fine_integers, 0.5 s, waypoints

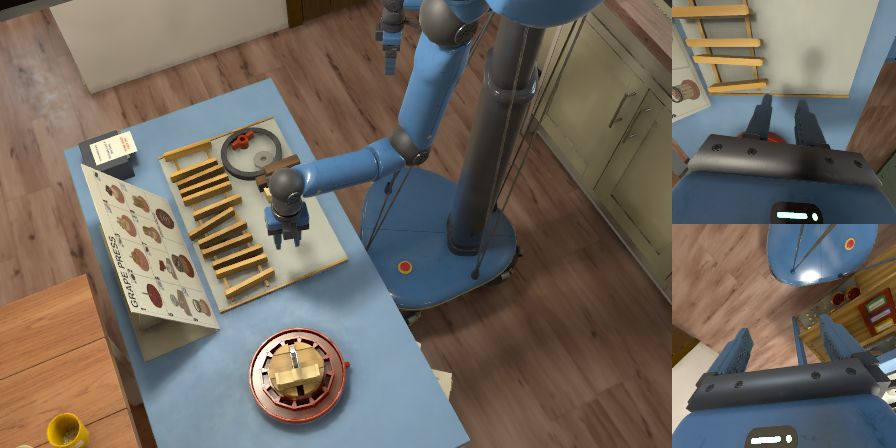R 176 -215 889, 0 0 -100, 0 100 0, 94. L 405 427 926, 7 5 -100, -95 -29 -8, 34. Base. Camera 207 1213 2355, 5 -51 -86, -100 -7 -2
17609,-21518,88897,-9,-31412,6,9400,40453,42671,92592,-24604,18216,-400,3408,0,0,0

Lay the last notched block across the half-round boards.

17614,-21498,88899,-8,-31413,0,9400,45251,31215,88599,-16759,27224,-404,3408,-13,5,-1
